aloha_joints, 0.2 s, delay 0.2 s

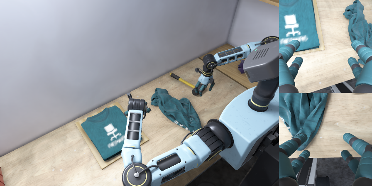R joints 105 51 -117 112 -87 73 -32, 439 -202 1101, 0 -1 -100, 0 -100 1, 63, tips 19 -40 131, 19 39 131, -19 39 131, -19 -39 131. L joints 10 91 -7 129 -92 59 -57, 457 280 1205, 47 -28 -84, -18 -96 22, 91, tips 19 54 131, 19 -54 131, -19 -54 131, -19 54 131. Torso joints 885. Base. Camera -153 632 2049, 61 -37 -71, -56 -83 -5
[0.177, 1.584, -0.120, 2.250, -1.614, 1.033, -0.998, 0.82, 0.019, 0.054, 0.131, 0.019, -0.054, 0.131, -0.019, -0.054, 0.131, -0.019, 0.054, 0.131, 1.834, 0.884, -2.037, 1.947, -1.513, 1.278, -0.554, 0.56, 0.019, -0.040, 0.131, 0.019, 0.039, 0.131, -0.019, 0.039, 0.131, -0.019, -0.039, 0.131, 0.885, 0.000, 0.000, 0.000]

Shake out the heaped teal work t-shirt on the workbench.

[0.712, 1.038, -0.752, 1.931, -1.552, 1.144, -0.831, 0.82, 0.019, 0.054, 0.131, 0.019, -0.054, 0.131, -0.019, -0.054, 0.131, -0.019, 0.054, 0.131, 1.835, 0.886, -2.038, 1.949, -1.514, 1.278, -0.554, 0.57, 0.019, -0.040, 0.131, 0.019, 0.039, 0.131, -0.019, 0.039, 0.131, -0.019, -0.039, 0.131, 0.884, 0.000, 0.000, 0.000]
